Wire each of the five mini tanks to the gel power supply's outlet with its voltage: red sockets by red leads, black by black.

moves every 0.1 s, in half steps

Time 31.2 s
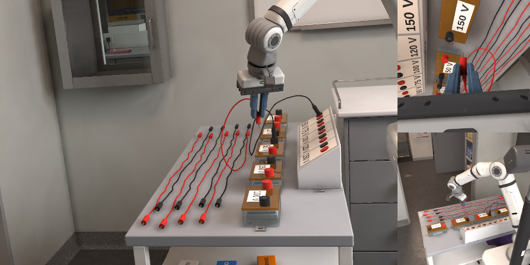C514 R527583606492591541402500481011e605481611

R544496585537488506500
R541504582537488506500
R538516577538488508500
R533530568538488508500
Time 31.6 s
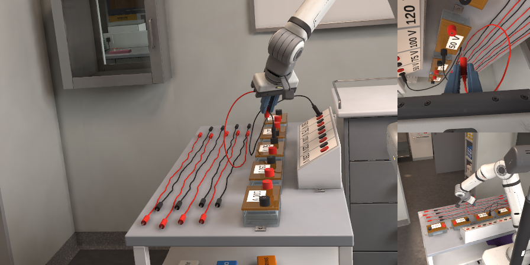C514 R535585623482577562404500472011e611478613

R525556553533490508500
R519578538529492509500
R510580522520494505500
R505564509509496502500
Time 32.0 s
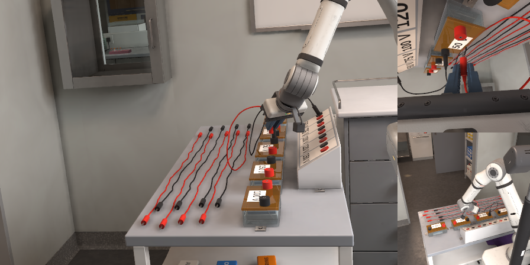C514 R538599630475563573406501467011e602484608

R503536503
hold
hold
hold
